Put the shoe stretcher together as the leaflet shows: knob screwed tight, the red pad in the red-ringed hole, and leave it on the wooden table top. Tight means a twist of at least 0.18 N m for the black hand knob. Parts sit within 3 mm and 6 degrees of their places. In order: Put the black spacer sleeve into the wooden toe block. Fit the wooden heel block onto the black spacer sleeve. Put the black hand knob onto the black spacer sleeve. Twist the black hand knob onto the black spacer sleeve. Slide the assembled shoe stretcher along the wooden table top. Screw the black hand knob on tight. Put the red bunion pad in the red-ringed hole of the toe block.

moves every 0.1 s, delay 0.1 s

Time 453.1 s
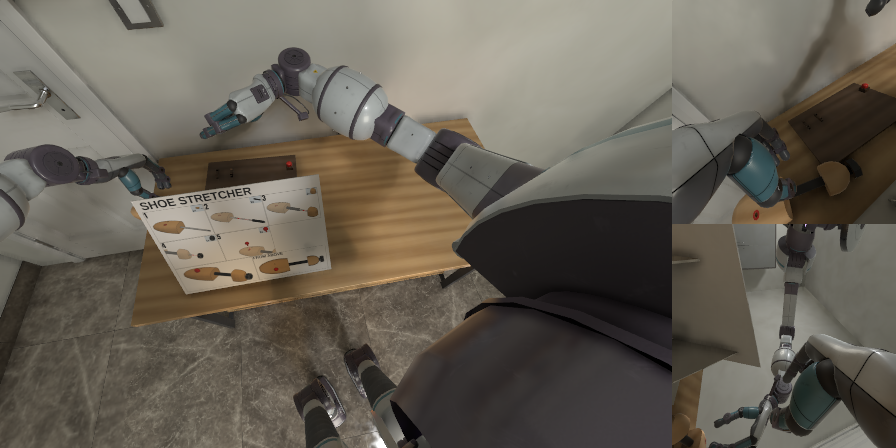C563 R424618371413545478492444418029t521524653i522592655m509555593e562615345 L366664358521597488497489401033t522469653i530415655m506415655e347563234

L504509497493503506500
L504510498493503505500
L503511499493503504500
L502511501494503504500
L502513502495502504500e507499517
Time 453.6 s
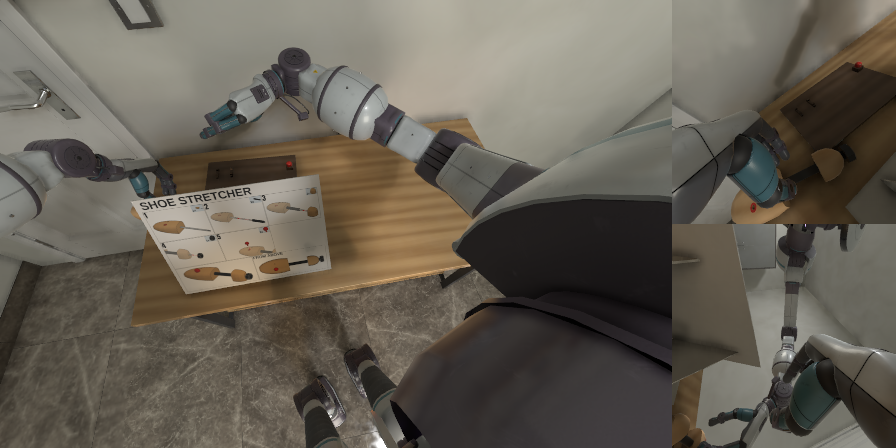C563 R424618371413545478492444418029t521524653i522592655m509555593e562615345 L367669356512596475493476403034t522469654i530415655m506415655e350562242

L502514503496502504500
L501513504496502503500
L500510502497501502500
L501507501498501501500
hold
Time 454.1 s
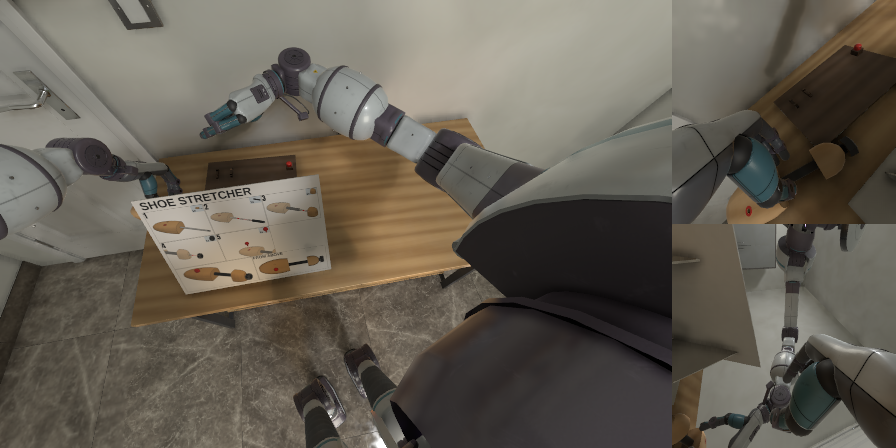C563 R424618371413545478492444418029t521524653i522592655m509555593e562615345 L367675357506595469492469405034t522469654i530415655m506415655e353563249

hold
hold
L500502499
L500505498
L500509497
L500510497501500500500
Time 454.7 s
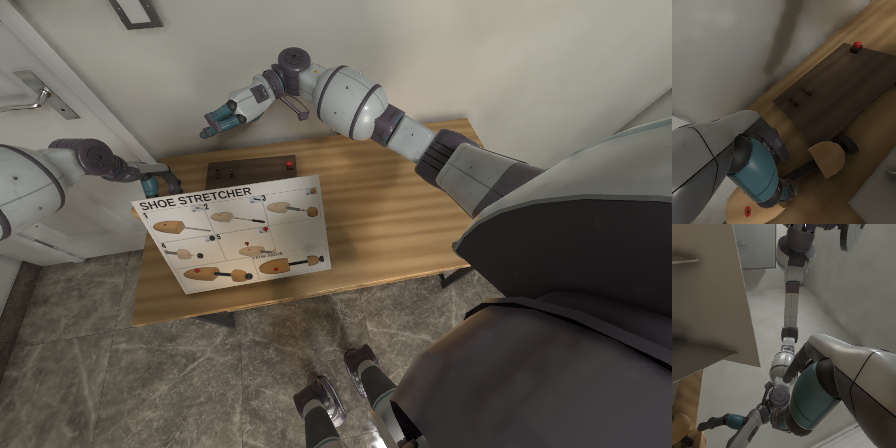C563 R424618371413544478492444418029t521524653i522592655m509555593e562615345 L367676357506595468492469405034t522469654i530415655m506415655e354564250

L500511496
L500511496
L500509497
L500507498
L500505498
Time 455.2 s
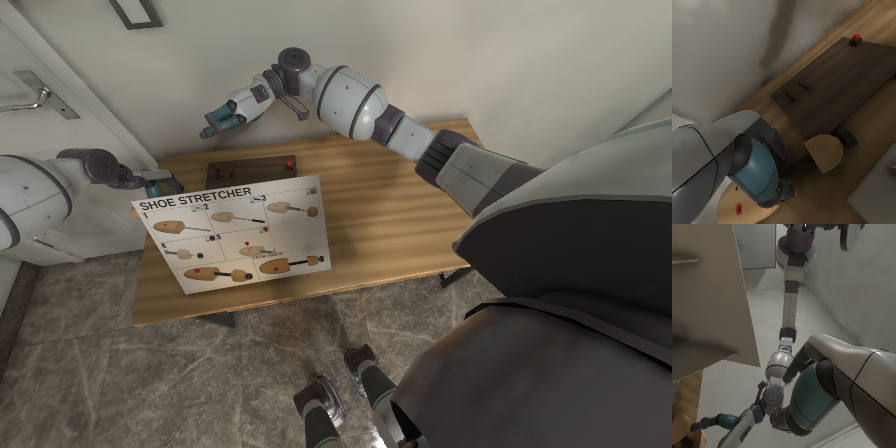C563 R424618371413545478492444418029t521524653i522592655m509555593e562615345 L367681355506595469492469405034t522469654i530415655m506415655e354567249

L500504498
L500502499
hold
Lt500494500i500505500m500504500
Lt500492500i500506500m500505500
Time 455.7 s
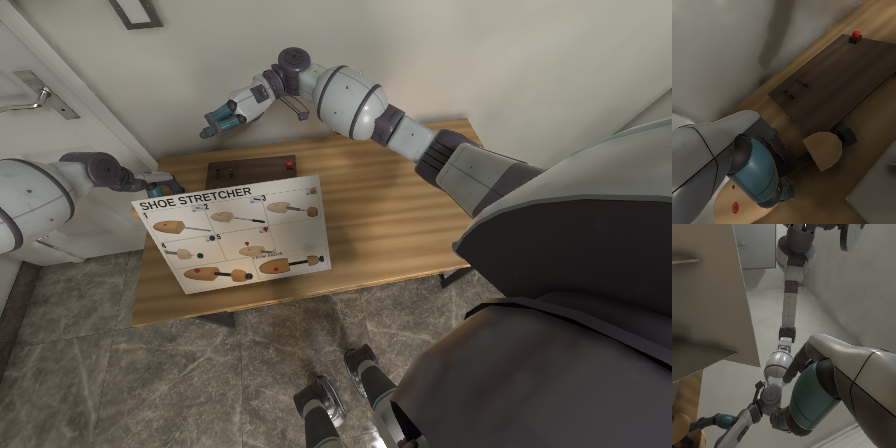C563 R424618371413544478492444418029t521524653i522592655m509555593e562615345 L367683355506595469492470405034t522469654i530415655m506415655e354568249

Li500506500m500505500
Lt500494500i500507500m500505500
Lt500495500i500506500m500505500
Lt500495500i500507500m500505500
Lt500495500i500507500m500506500
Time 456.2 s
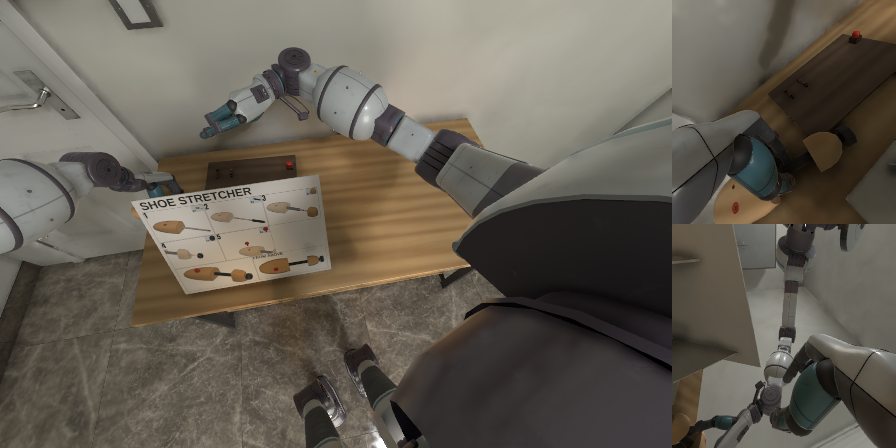C563 R424618371413544478492444418029t521524653i522592655m509555593e562615345 L367683355506595469492470405015t522459654i530425655m506423655e354568249

Lt500500499i500502499m500506499
Lt500497499i500503499m500501500
Lt501483495i499512496m500504498
Lt503469489i499521492m500508496
Lt505460482i499528488m501512494
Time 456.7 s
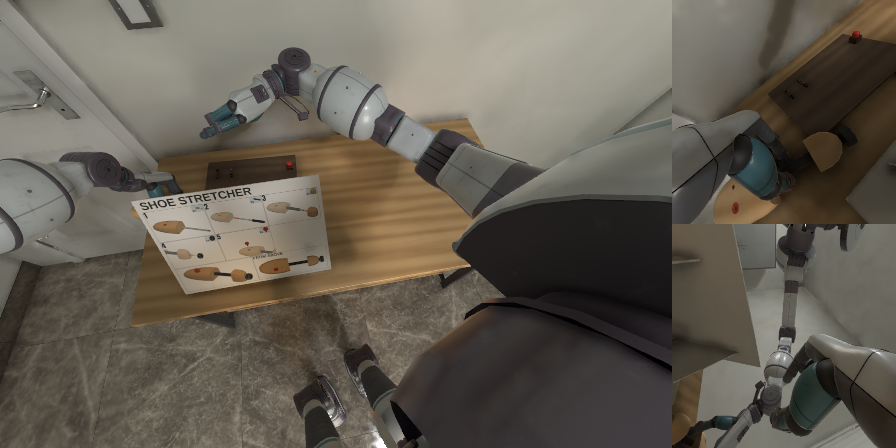C563 R424618371413544478492444418029t521524653i522592655m509555593e562615345 L367683355506595469492470405011t522458654i530427655m506427655e354568249

hold
Lt505462483m501512494
Li504528488
hold
hold
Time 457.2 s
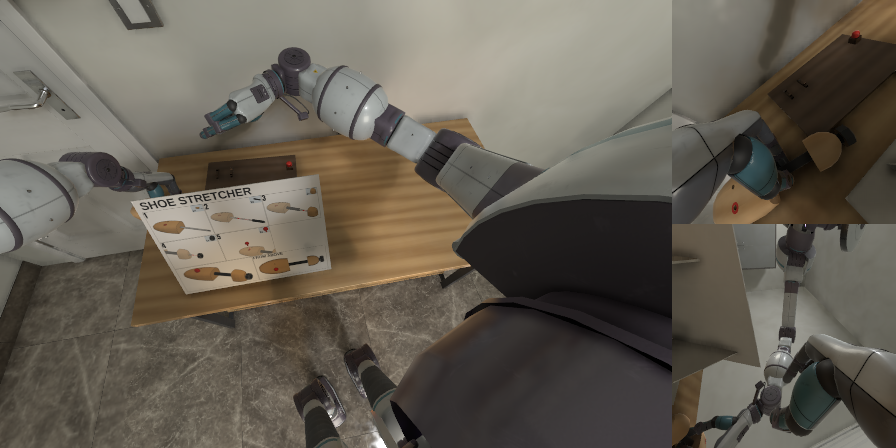C563 R424618371413544478492444418029t521524653i522592655m509555593e562615345 L367683355506595469492470405009t522457653i526427655m506427654e354568249

hold
L501499500
L501497500e499494501
L501493500
L502491500t503463483
L504489500
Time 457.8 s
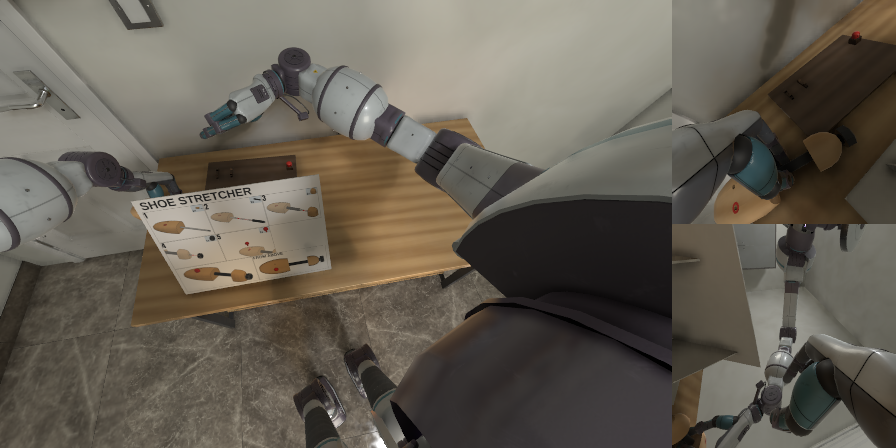C563 R424618371413544478492444418029t521524653i522592655m509555593e562615345 L367682354506595469492470405009t522457653i527427655m506427654e354566249

L506490500
L505491500500500501500
L504494500
hold
hold
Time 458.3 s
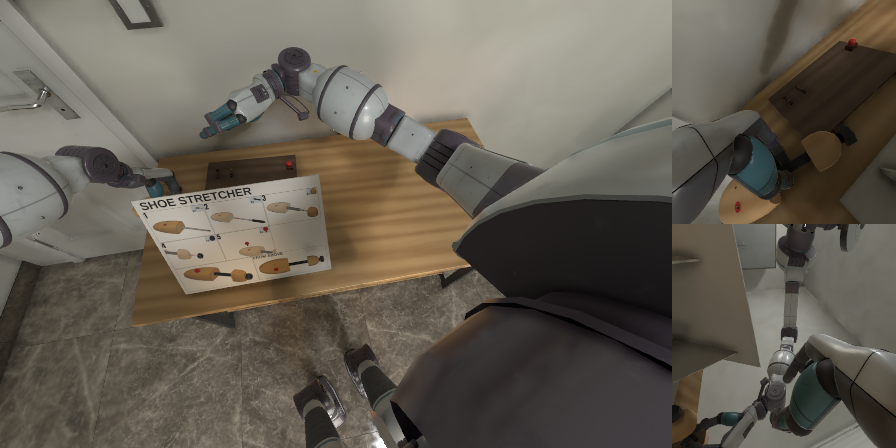C563 R424617371413544478492444418029t521524653i522592655m509555593e562615345 L369678354505595469492470405009t521456653i527427655m506426655e353564248

hold
L500498500
hold
hold
hold
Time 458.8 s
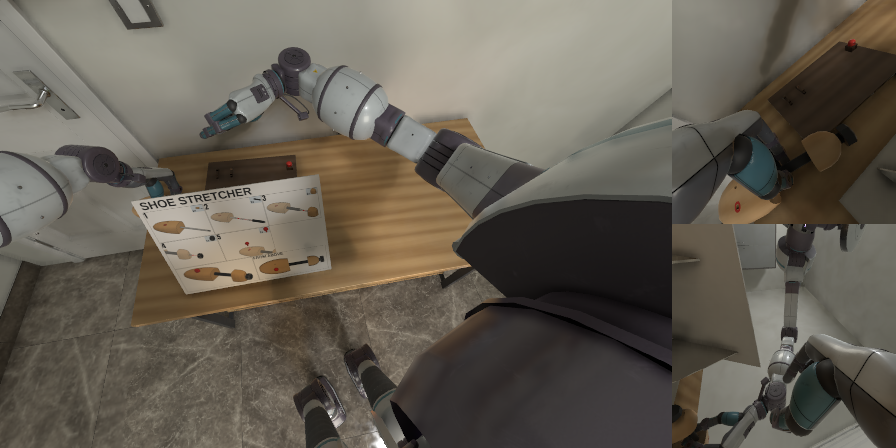C563 R424618371413544478492444418029t521524653i522592655m509555593e562615345 L370678354505595469492470405009t521456653i527427655m506426655e353563248

hold
L501498500
L502495500
L504492501t502463483i502529487
L506489502501500501500
L509487502
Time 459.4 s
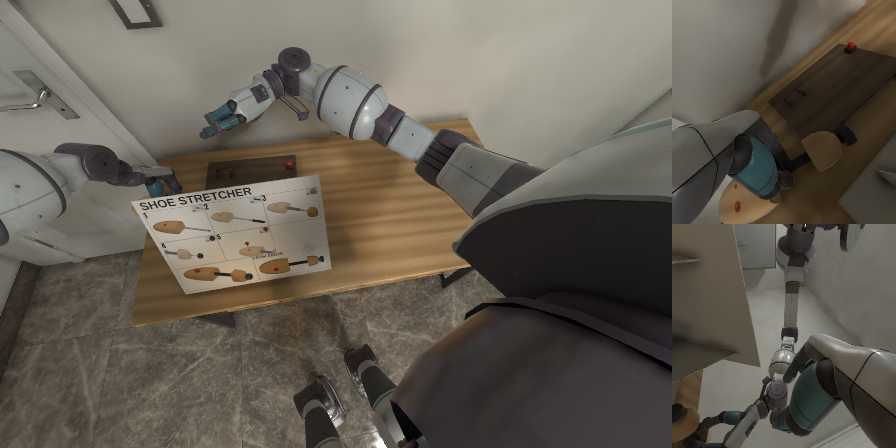C563 R424618371413544478492444418029t521524653i522592655m509555593e562615345 L371676355505595469492470405009t521456653i527427655m506426655e353563248

L510485502
L511484502t504464484m500515493
L512485503500500501500e500488503
L514485503e500488504
L516486504e501489505
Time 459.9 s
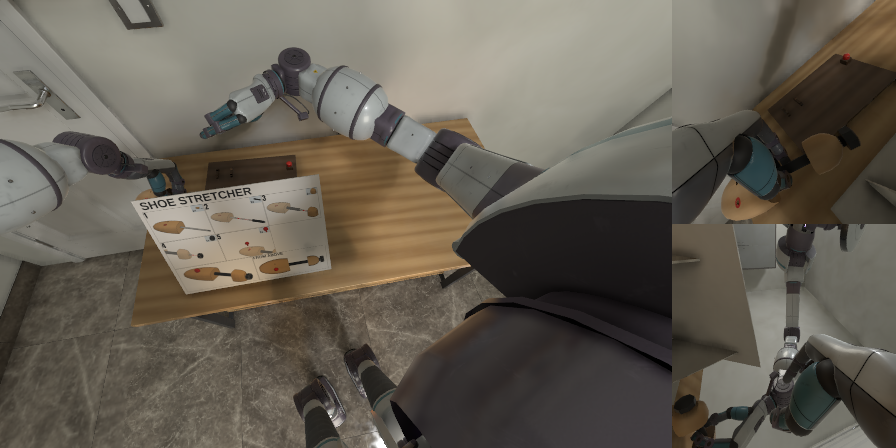C563 R424618371413544478492444418029t521524653i522592655m509555593e562615345 L376669356504595470492470405009t520456653i528428655m505425655e352559248

L517489503500500501500e501493505
L517489504e501493505
L514490504501500501500e501493505
L513493503
L509494502
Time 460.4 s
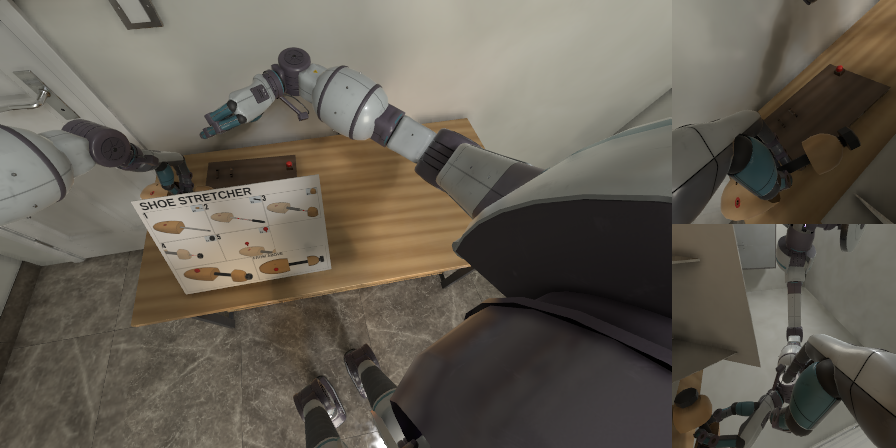C563 R424618371413544478492444418029t521524653i522592655m509555593e562615345 L384664358503596471493471405009t520456653i528428655m505425655e352555250

L507495502
hold
hold
hold
hold
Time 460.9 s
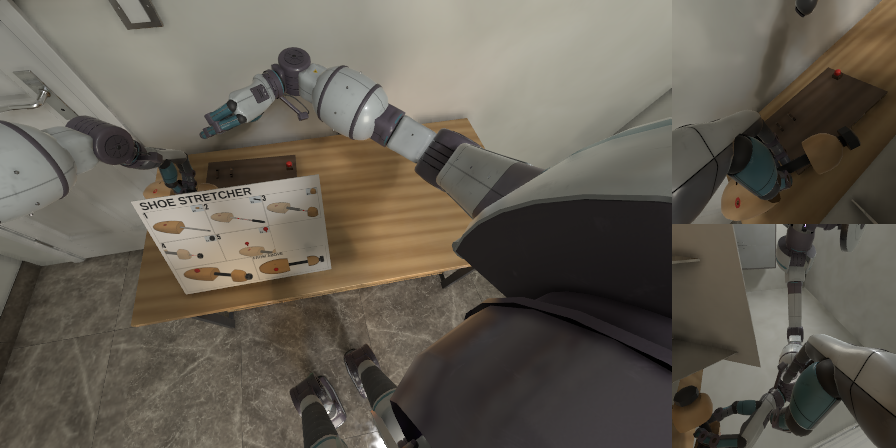C563 R424618371413544478492444418029t521524653i522592655m509555593e562615345 L386663359503596471493471405009t520456653i528428655m505425655e353554251

hold
L500499500500500501500
hold
B500500498
B499500491
L501498500 B497500481
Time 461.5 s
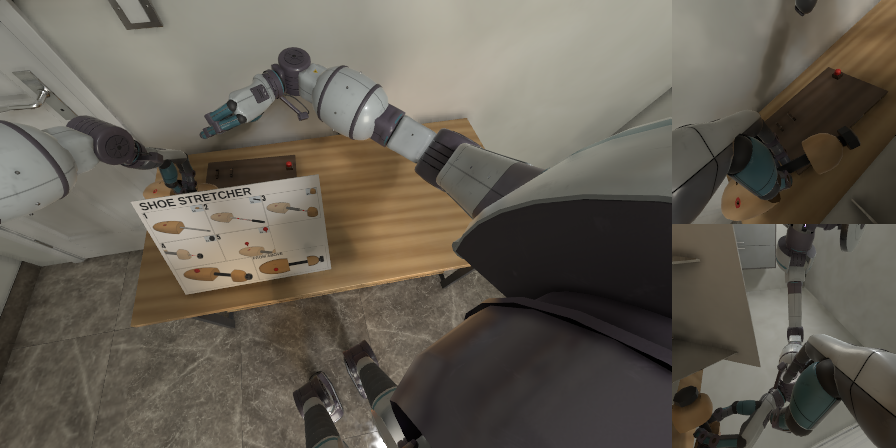C563 R424618371413545478492444418029t521524653i522592655m509555593e562615345 L386663359503596471493471405009t520456653i528428655m505425655e353554251

B496500470
B495500460
B493500451
B492500442
B491501435
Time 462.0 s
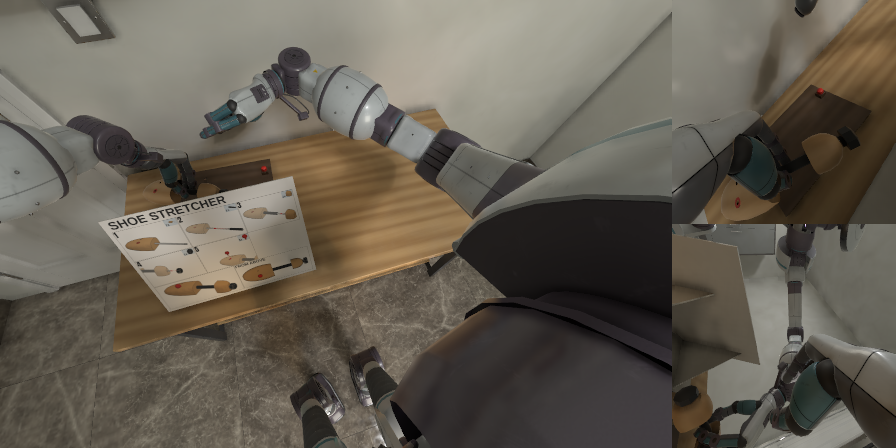C563 R424618371413545478491444418029t521524653i522592655m509555593e559614346 L386663358503596471493471405009t520456653i528428655m505425655e352554248

B491501428
B490501423
B489501419
Lt505464485i501528488m501516492 B488501416
B488501414
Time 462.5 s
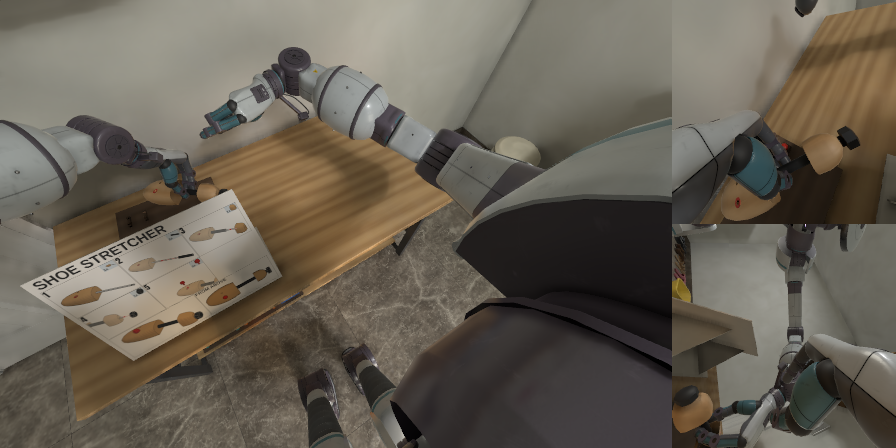C563 R424618371413545478491444418029t521524653i522592655m509555593e558614347 L386663358503596471493471405009t520456653i528428655m505425655e352554247

B489501413
B489501415
B489501417
B489501421
Lt506463484m502514493 B490500425
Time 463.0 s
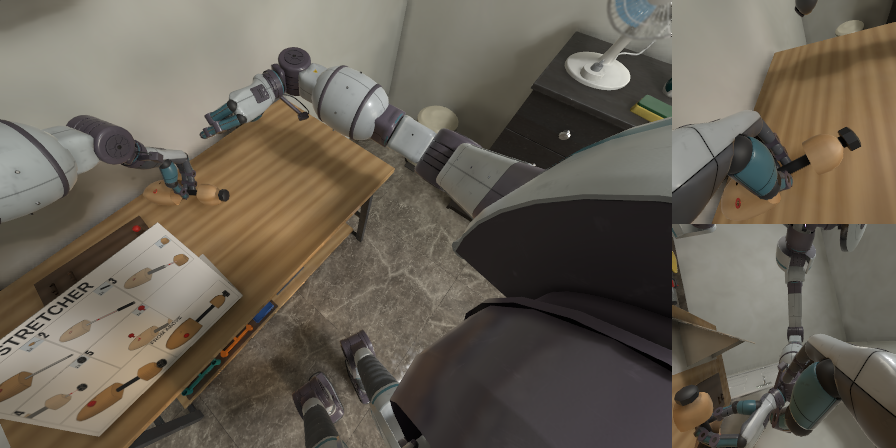C563 R424618371413545478492444418029t521524653i522592655m509555593e558615346 L386663358503595470493471405009t520457653i528429655m504426655e352554247

B491500432
B492500439
B493501447
Li500526488m501515492 B494501456
B496500466
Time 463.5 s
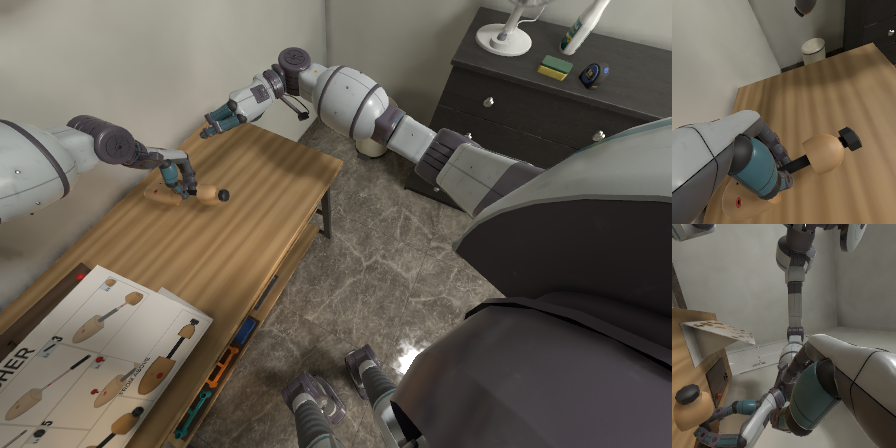C563 R424618371413544478492444418029t521524653i522592655m509555593e560615346 L386663358503595470493471405009t520457653i529429655m506426655e352554249

Li498524489 B497500476
Li494519492m500517492 B498500486
Lt509463484i496520491m500518491
Lt511463484i500525489
Li498524489m501516492
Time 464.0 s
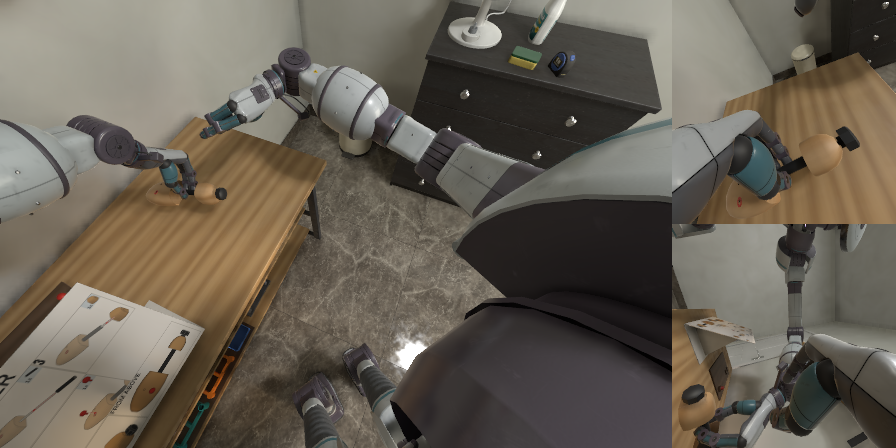C563 R424618371413544478492444418029t521524653i522592655m509555593e562615345 L386663358503596471493471405009t518457653i532429655m505425655e353554251

Li494521491
hold
Lt510462483i502527488
Lm502513494
Li500527488
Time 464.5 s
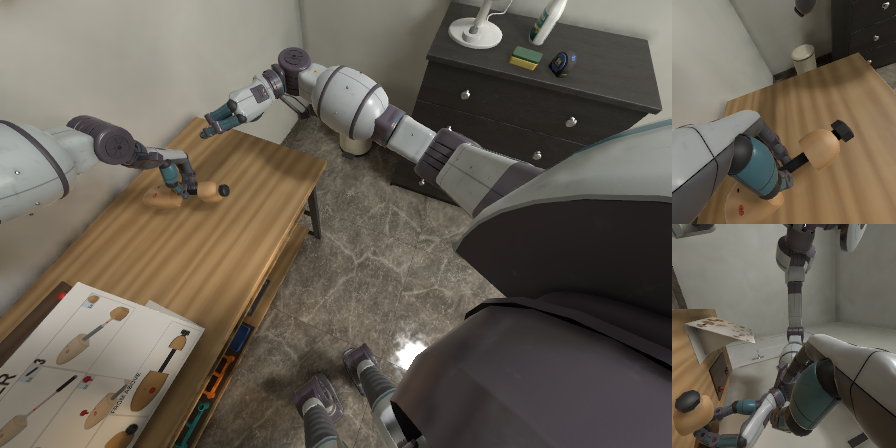C563 R424618371413544478492444418029t521524653i522592655m509555593e562615345 L386663358503596471493471405009t522457653i531428655m505427654e353554251

Lt506462483i497524489m501513493
Li499526488m500514492
Li504529487m501513493
Lt503463484i501529488m501511495
Li499527488m501509496
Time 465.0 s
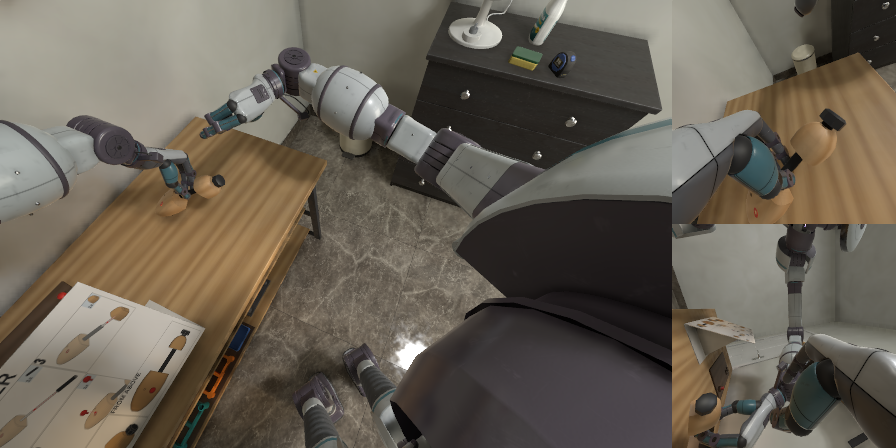C563 R424618371413544478492444418029t521524653i522592655m509555593e562615345 L386663359503596471493471405007t524457653i530428655m505430652e353554251

hold
hold
Li503530486
Li504532486m501508496
hold
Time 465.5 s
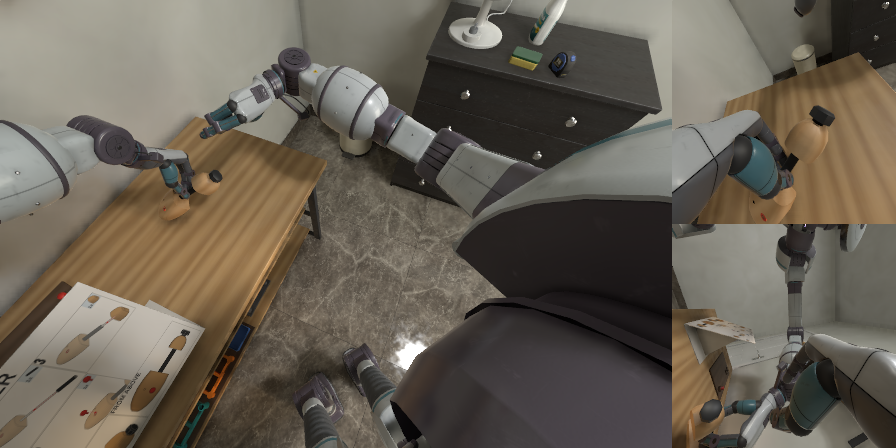C563 R424618371413545478492444418029t521524653i522592655m509555593e562615345 L386663358503596471493471405007t522456653i528427656m505430653e353554251

Lt503464484i499528487
Li497526488
hold
hold
Li494524489m501510495
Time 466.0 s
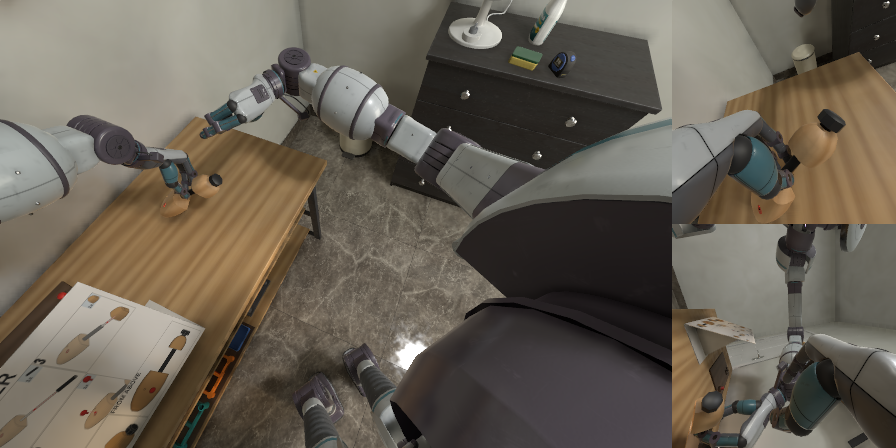C563 R424618371413544478492444418029t521524653i522592655m509555593e562615345 L386663359502596471493471405007t522456653i535429656m505429653e353554251

hold
hold
Li499528487
hold
Li500529486
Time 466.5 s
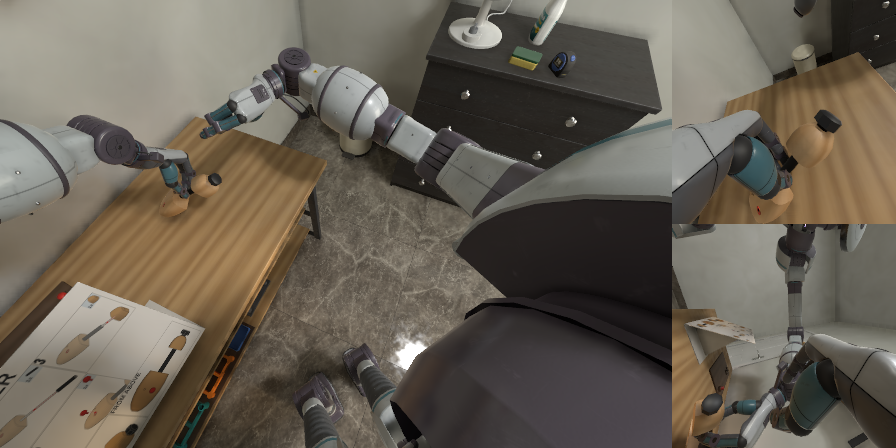C563 R424618371413544478492444418029t521524653i522592655m509555593e562615345 L386663359502596471493471405007t520456653i528427656m505428653e353553251

hold
hold
Lt506464484i496526488
hold
Lt507464484i493523490
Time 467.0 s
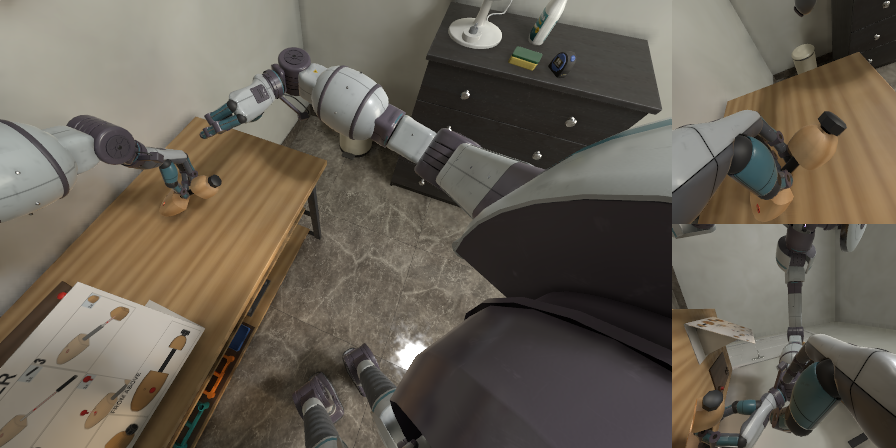C563 R424618371413544478492444418029t521524653i522592655m509555593e562615345 L386663359502596471493471405006t520456653i540430655m506428653e353553251

Li487518492m500512495
Lt509464484i488520491
Li492525489
Lt511465485i496528488m502512495
hold
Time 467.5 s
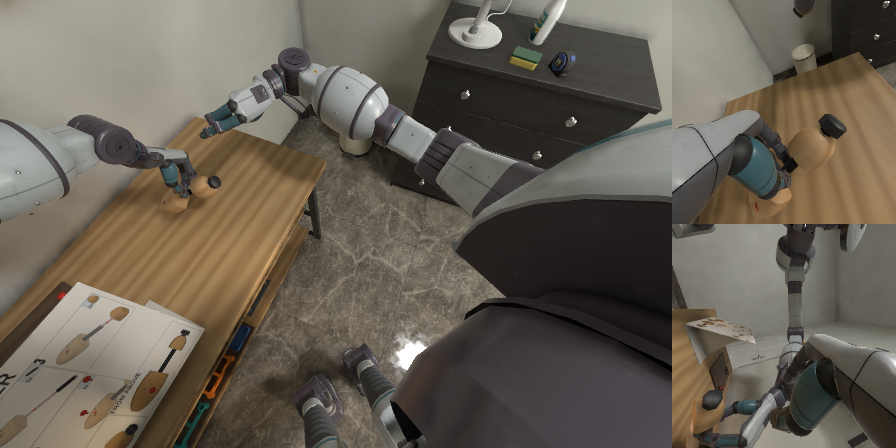C563 R424618371413544478492444418029t521524653i522592655m509555593e562615345 L386663359502596471493471405007t519455652i529427656m504428654e353553252

Li501530486m502510495
hold
hold
hold
hold
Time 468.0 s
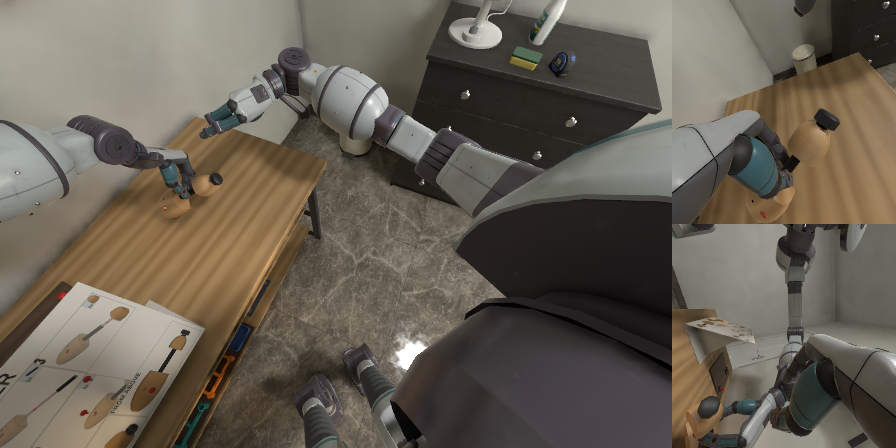C563 R424618371413544478492444418029t521524653i522592655m509555593e562615345 L386663359502596471493471405007t521456653i529427656m506430653e353554251

R501500499
R507502497502500501500 L501500500
R516506494504501503500 L502502500
R530511490506501506500 L503505500
R541515485508501508500 L504507500
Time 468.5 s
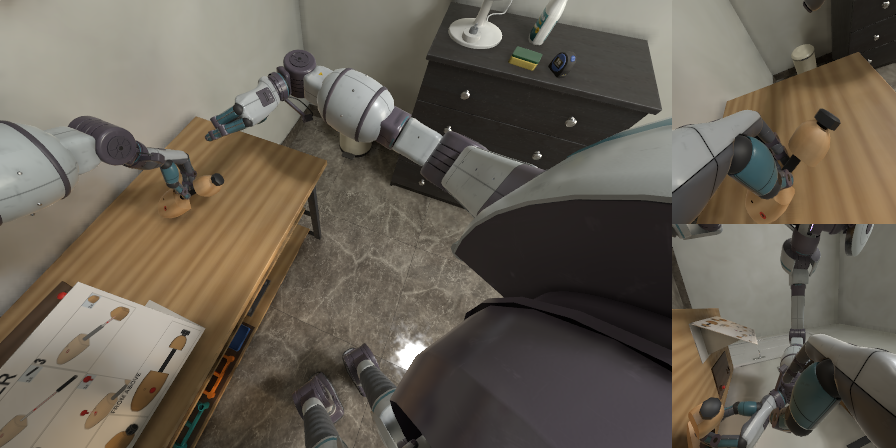C563 R429619370412543481492447416029t521524653i522592655m509555593e566615344 L387664359503596471493471405007t522456653i529427656m506430653e353554252

R548517483510501509500 L505508500
R550518481511501510500 L506509500m500507497
R551519481511501510500 L505510500500500499500
R550520481512501510500 L505510500
R548524483516500510500 L504509501
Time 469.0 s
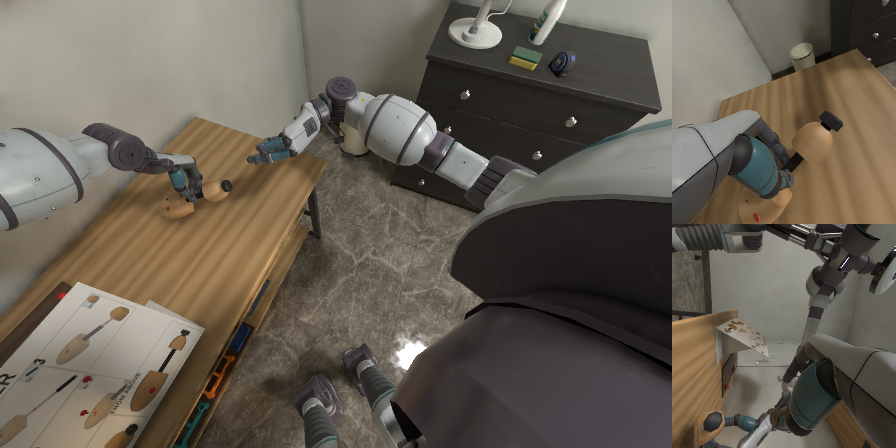C563 R453628361405531490497462407029t521524653i522592655m509555593e590620331 L389669359503596471493471405007t522456653i529427656m505430653e354557253

R545529484521499509500 L504509501
R541535486528498509500 L504510501t505463484i500531486m501506498
R537540487533498509500 L504510500
R535543487536498509500e534498468 L504509500e503503504
R536544488538498508500e534498466 L503509500e503502504
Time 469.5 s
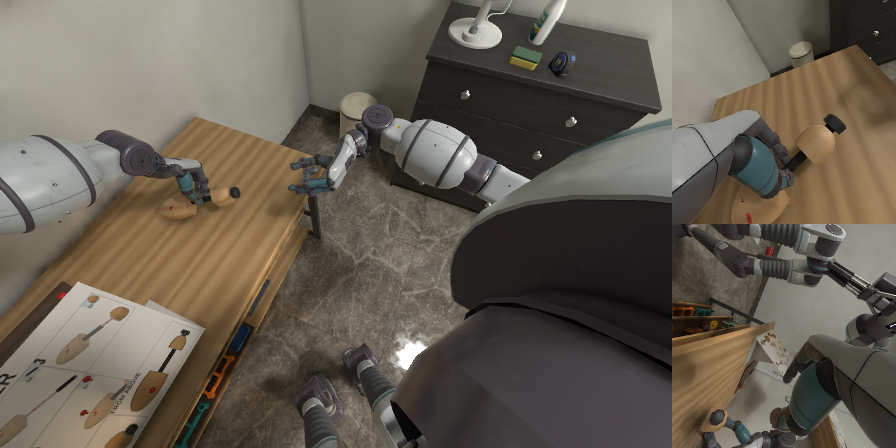C563 R474644354401516499502507400029t521524653i522592655m509555593e612620316 L391674359502596471493471405007t523456653i529426656m506431652e356560255

R535543488538498508500 L503508501
R534544489538498508500 L504509500
R527545491538499507500 L503509500
R518544494537499505500 L503509501
R507543496536500502500 L502509501t503464483m500504498
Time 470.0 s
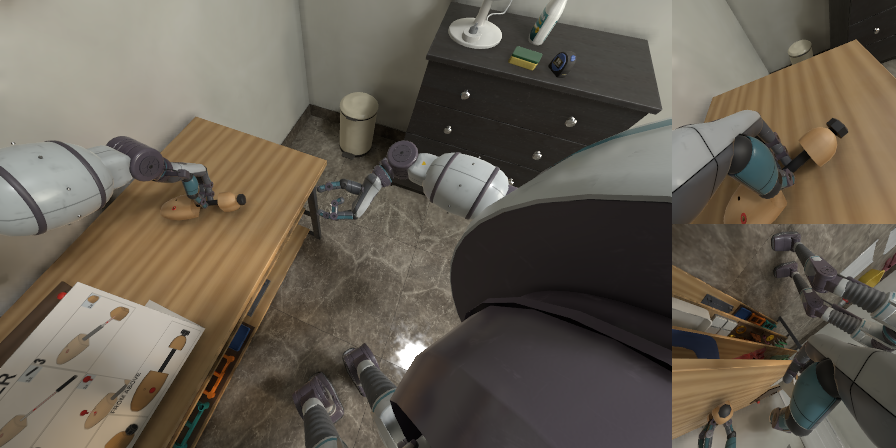C563 R490666349400500501499568427029t521524653i522592655m509555593e627619297 L392678359502596471493471405000t524447651i529434653m506433652e357562257

R498541499534501500500 L502510500t503472486i499523490m501506498
R493535499530501499500 L501510499t503474487i499522490m500504498
R500499500499500500500 L500500500t499508503i500497501m500496504
Lm499497505
Lm500498504
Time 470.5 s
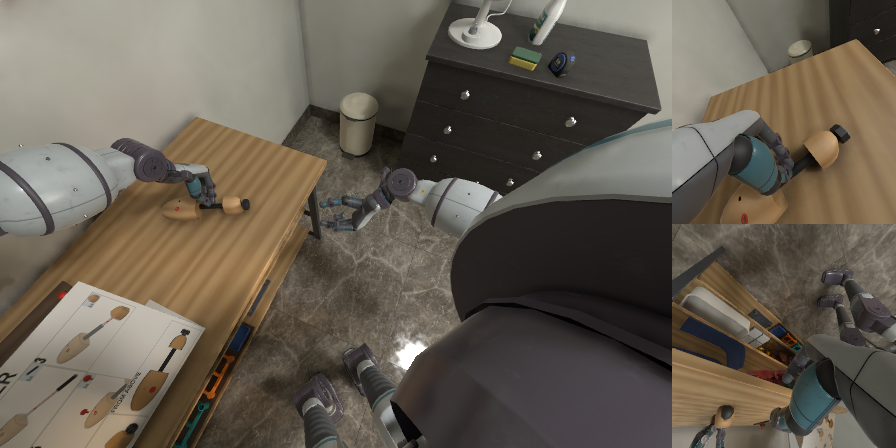C562 R491676348400497500497588452029t521524653i522592655m509555593e628623287 L393680360503596471493471405000t523448652i531433654m506436652e358564258

Lt500490497i499509497m500501499
Lt502479492i499515494m501504496
R499498500 Lt501484494i499511496m500502497
Lt502487496m500502499
Lt501497499i500501500m500493502
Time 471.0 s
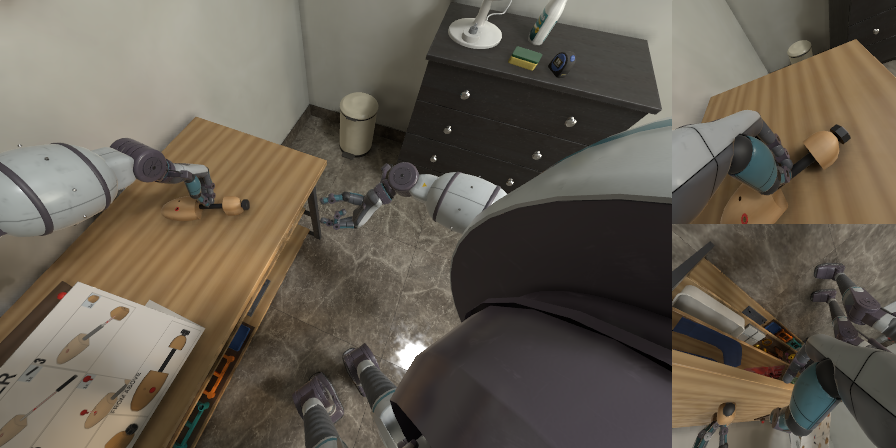C563 R491676348400497500498587450029t521524653i522592655m509555593e629622289 L393680360503596471493471405000t521448652i529435654m506436652e358564257

L499499501t500523504i501478504m499475505
L499497501t500548503i501455502m500460504
L500494501t500548501i500460501m500461501
L500492501t500532497i500472497
L500491501t500513498i500487498m500485498
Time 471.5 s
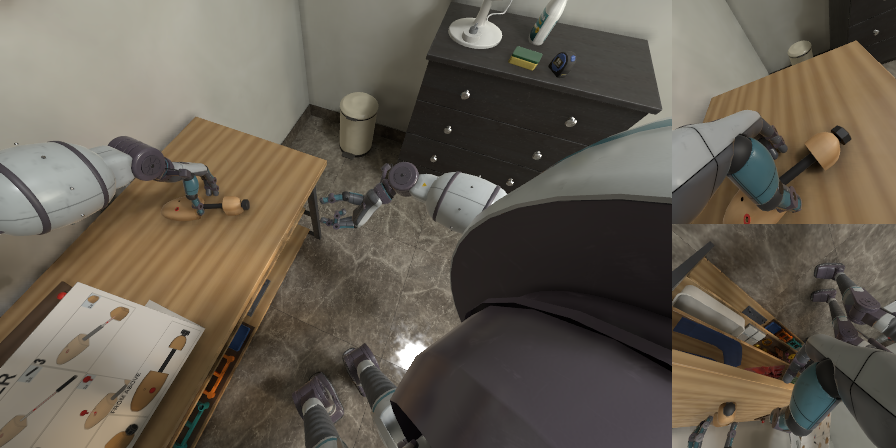C563 R491676348400497500498587450029t521524653i522592655m509555593e629622289 L393678360503596471492471405079t521493655i530393657m506394656e358563257

L499491501t500505499
L498491500501499500500
L496491499502499500500
L494491498503499499500
L493491497503498499500e494493491
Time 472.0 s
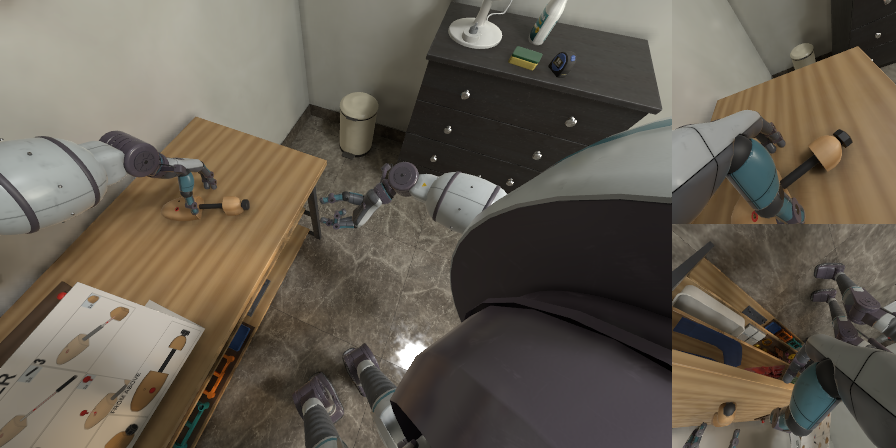C563 R491676348400497500498587450029t521524653i522592655m509555593e629622289 L392674360503596473493473404097t521501653i530384655m506383655e356561255

L492492497503498499500
L491492497504498499500
L490496496504498499500
L489497496504497499500
L489497497505497498500
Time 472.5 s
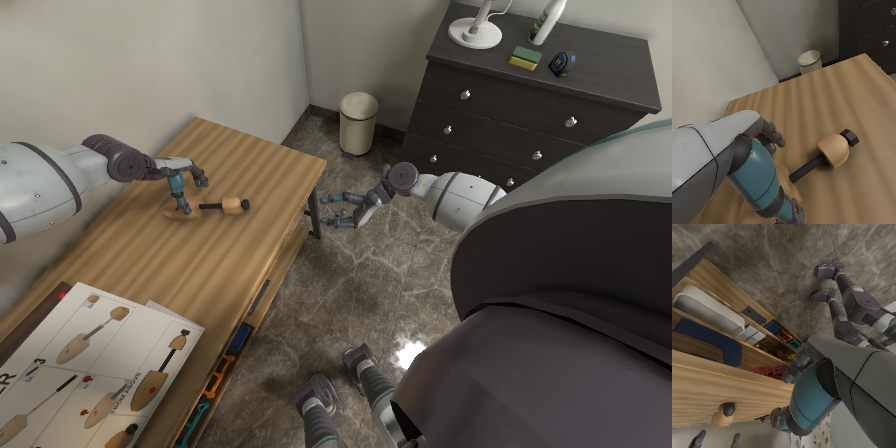C563 R491676348400497500498587450029t521524653i522592655m509555593e629622289 L387670359505598479496479402097t521501653i530384655m506383655e352559249

L488499497505497498500
L488499497505497498500
L488500498505497499500
L489501498505498499500
L489502497505498499500
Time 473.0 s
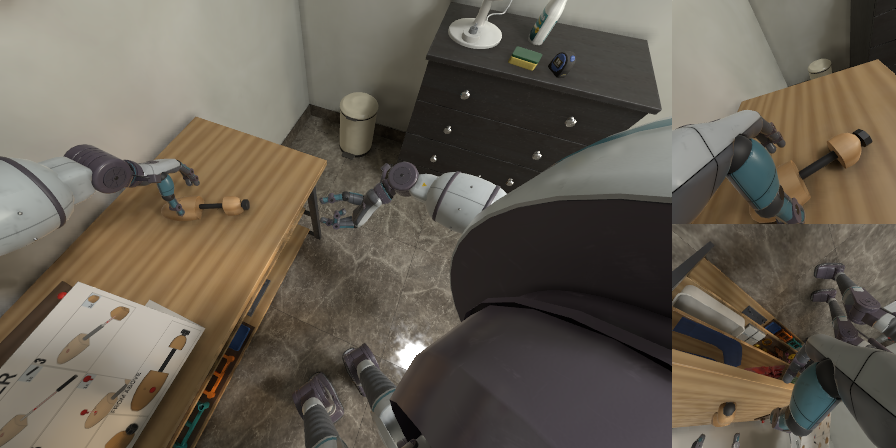C563 R491676348400497500498587450029t521524653i522592655m509555593e629622289 L382670358509599488501488401097t521501653i530384655m506383655e349560242

L489502497505497498500e496501488
L490503497504497498500
L491503498504498499500
L492504498504498499500
L493503498503498499500
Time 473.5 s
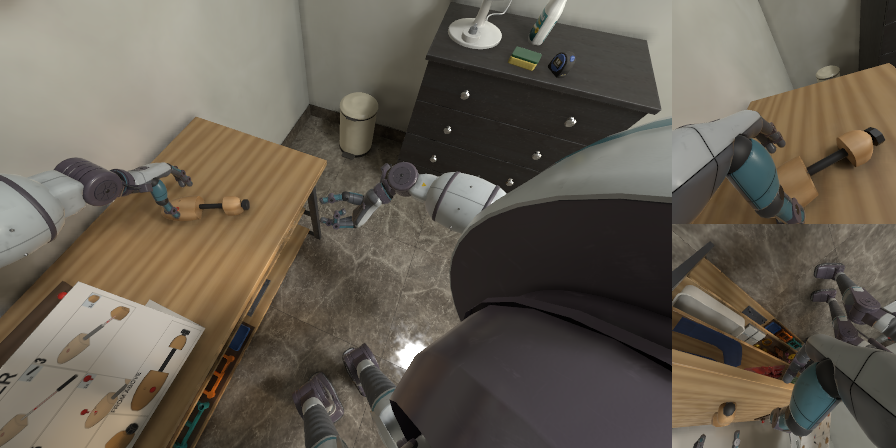C563 R491676349400497500498587450029t521524653i522592655m509555593e629622289 L377671357511599496505495400097t521501653i530384655m506383655e348562236

L494502499502498500500
L496501499502499500500
L498501500
L499500500
hold
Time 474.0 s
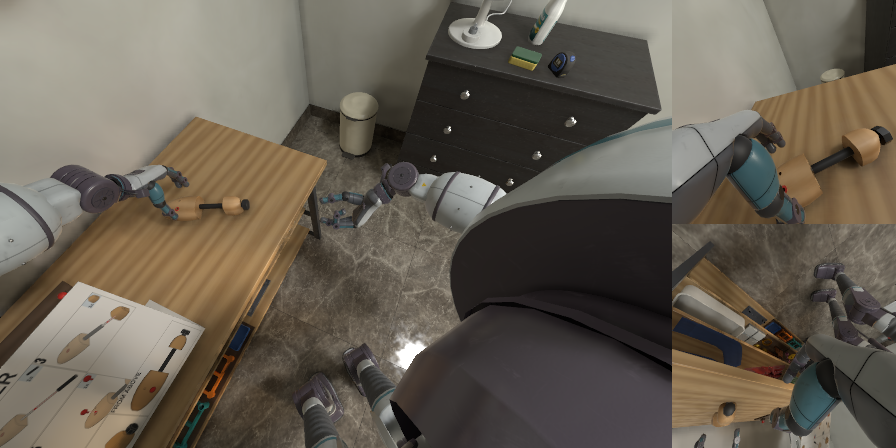C563 R491676349400497500498587450029t521524653i522592655m509555593e629622289 L374672357512599500507499400097t521501653i530384655m506383655e347563233

hold
hold
hold
hold
hold
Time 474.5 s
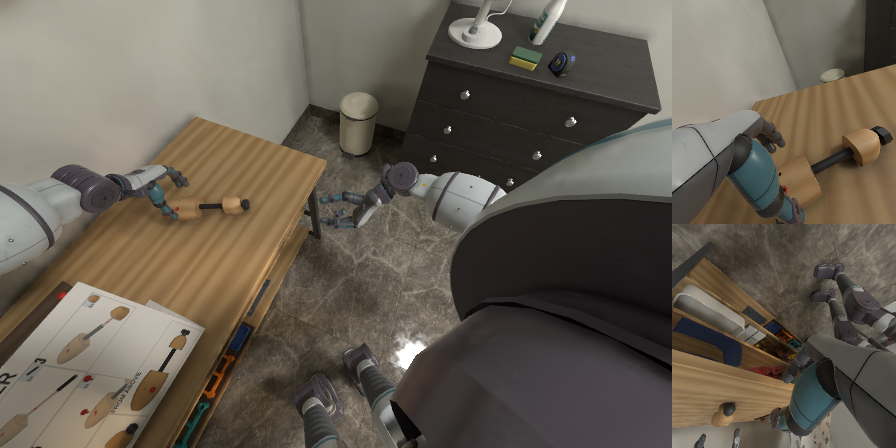C563 R491676349400497500498587450029t521524653i522592655m509555593e629622289 L375672357512599500507499400097t521501653i530384655m506383655e347563233

hold
hold
hold
hold
hold
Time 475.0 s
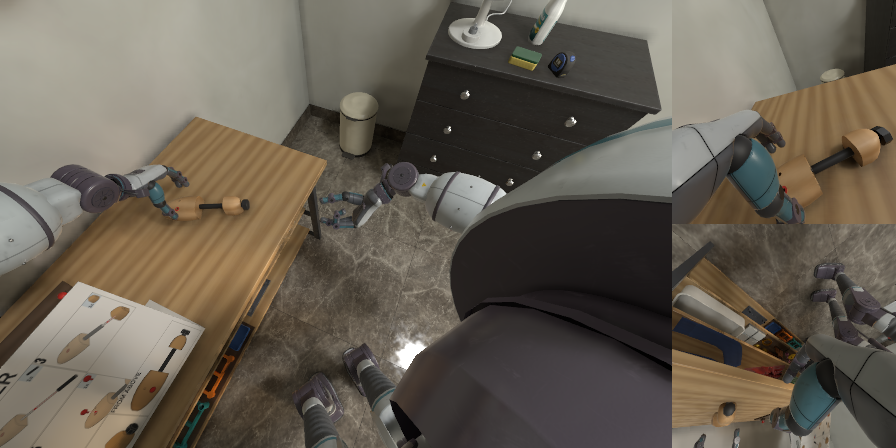C563 R491676349400497500498587450029t521524653i522592655m509555593e629622289 L375672357512599500507499400097t521501653i530384655m506383655e347563233

hold
hold
L500504500
L501509500
L501516500
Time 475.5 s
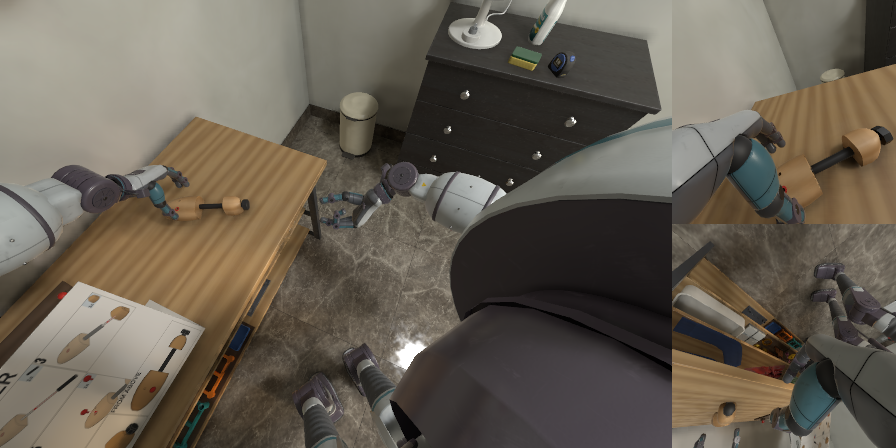C563 R491676349400497500498587450029t521524653i522592655m509555593e629622289 L375673357512599500507499400097t521501653i530384655m506383655e347564233

L501519500
L501521499
L501520500
L501517500e503507506
L502513500t500498500m500501500
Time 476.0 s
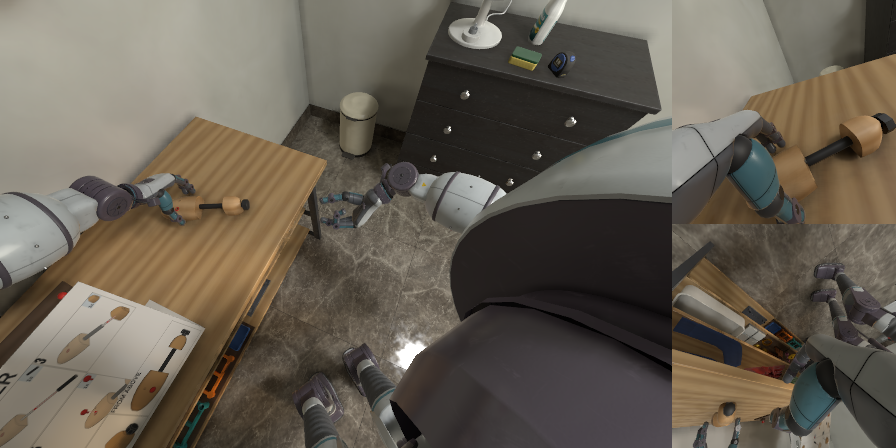C563 R491676349400497500498587450029t521524653i522592655m509555593e629622289 L375683357512599499507499400097t521501653i530384655m506383655e349569235

L500508500t500495500i500503500m500505500
L500505500t500492500i500507500m500508500
Lt500490500i500510500m500510500
Lt500489500i500510500m500511500
Lt500496500i500503500m500500499
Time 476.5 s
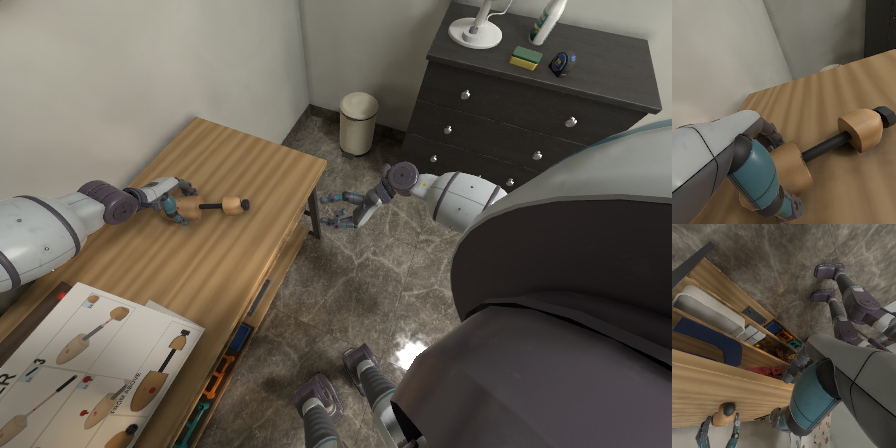C563 R491676348400497500498587450029t521524653i522592655m509555593e629622289 L375685357512599500507499400080t522492653i530392655m506391655e350571236

Lt500495500i499502500m500502499
Lt501479499i499511500m500507499
Lt502465496i499521499m500513499
Lt502461494i500524497m500514498
Lt502460493i500525497m501516498
